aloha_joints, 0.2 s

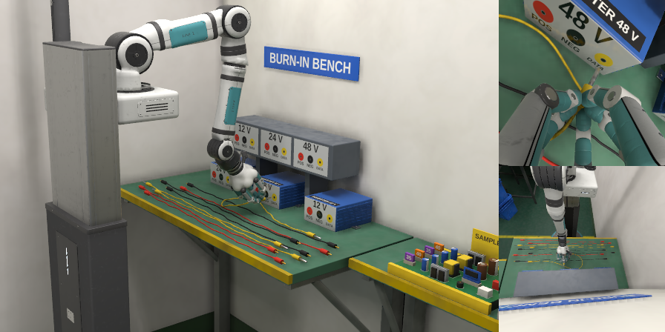R joints 6 70 121 -6 -51 107, 529 -30 55, 64 1 -77, -23 -95 -20, 8, tips 0 -11 145, 10 -3 145, 6 9 145, -6 12 146, -11 -6 146. Torso joints 902. Base. Camera -895 -1759 752, 60 75 -25, 78 -62 1
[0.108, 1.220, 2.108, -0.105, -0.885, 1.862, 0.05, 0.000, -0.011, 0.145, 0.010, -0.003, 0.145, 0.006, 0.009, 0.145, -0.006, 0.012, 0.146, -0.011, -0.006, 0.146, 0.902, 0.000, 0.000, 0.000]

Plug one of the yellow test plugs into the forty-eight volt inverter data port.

[0.107, 1.224, 2.106, -0.102, -0.886, 1.859, 0.00, 0.000, -0.009, 0.144, 0.006, -0.002, 0.143, 0.004, 0.006, 0.143, -0.003, 0.005, 0.142, -0.006, -0.002, 0.143, 0.902, 0.000, 0.000, 0.000]
